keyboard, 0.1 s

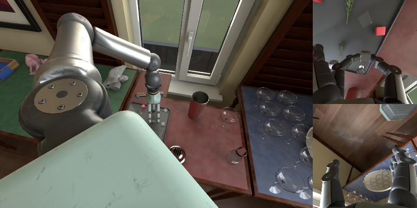R 625 396 -270, 0 100 0, -62 0 79, 126, tips 0 -75 145, 23 74 147, 0 74 147, -23 74 147. L -18 695 491, 0 100 0, -3 0 100, 20, tips 0 21 144, 23 -97 134, 0 -17 146, -23 -97 134. Base. Head 52 53. Camera 1479, 0 80 60, 100 0 0

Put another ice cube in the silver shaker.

L> d12 r24 s2 x15 index 0 2 1 ring 0 1 1
